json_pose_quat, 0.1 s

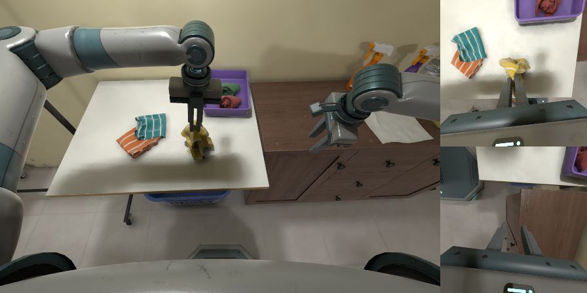R 477 -297 945, 21 0 -98, 97 -9 21, 40. L 516 78 973, -1 12 -99, 8 -99 -12, 9. Base. Head 0 56. Camera 127 -2 1443, 56 0 -83, 0 -100 0
{"right": {"position": [0.477, -0.297, 0.945], "rotation": [0.072, 0.734, 0.672, 0.075], "gripper": 0.040}, "left": {"position": [0.516, 0.078, 0.973], "rotation": [0.062, -0.997, -0.040, 0.004], "gripper": 0.009}, "base": [0.000, 0.000, 0.000], "head": [0.000, 0.977]}

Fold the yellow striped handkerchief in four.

{"left": {"position": [0.527, 0.067, 0.958], "rotation": [0.085, -0.995, -0.039, 0.016], "gripper": 0.005}, "head": [0.003, 0.975]}
